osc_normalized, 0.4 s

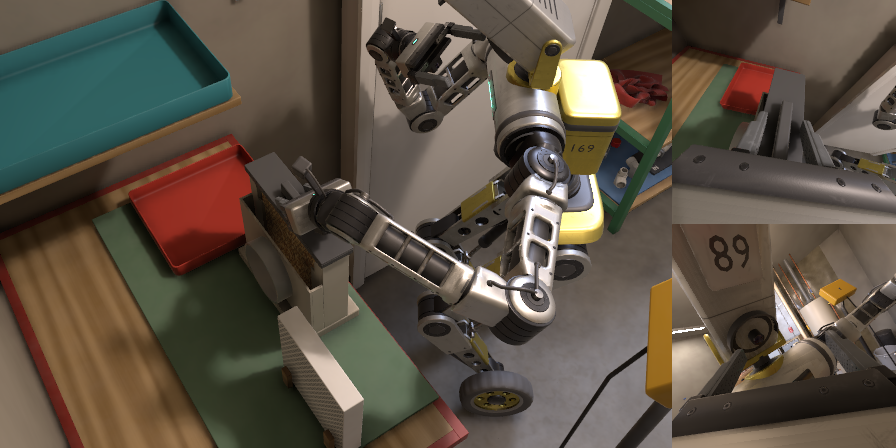R 183 -4 355, -69 63 35, 55 77 -32, 110. L 476 289 273, 49 -67 -57, -81 -59 0, 46. Base. Camera 362 1078 1197, 3 -62 -78, -100 -5 0

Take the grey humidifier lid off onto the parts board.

[0.000, 0.000, 0.000, 0.000, 0.000, 0.000, -1.00, 0.001, 0.000, -0.009, 0.000, 0.000, 0.000, 0.89, 0.000, 0.000, 0.000]
